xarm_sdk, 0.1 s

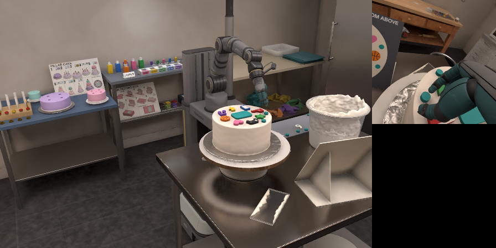R 604 -56 308, 23 26 -94, 74 -67 0, 13, tips 13 21 105, 13 57 106, 5 36 62. Base. Camera 1787 -978 895, -83 37 -42, 43 90 -4
arm.set_servo_cartesian([603.8, -55.7, 308.4, 180.0, -20.3, 47.8])
arm.set_gripper_position(135)
arm.move_thumb(12.6, 21.5, 104.6)
arm.move_index(13.2, 57.3, 105.7)
arm.move_middle(5.5, 36.4, 62.2)
base.move(0.0, 0.0, 0.0)

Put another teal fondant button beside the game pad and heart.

arm.set_servo_cartesian([554.7, -15.5, 313.6, 179.7, -12.3, 58.9])
arm.set_gripper_position(142)
arm.move_thumb(12.7, 21.3, 104.6)
arm.move_middle(5.5, 36.7, 62.5)
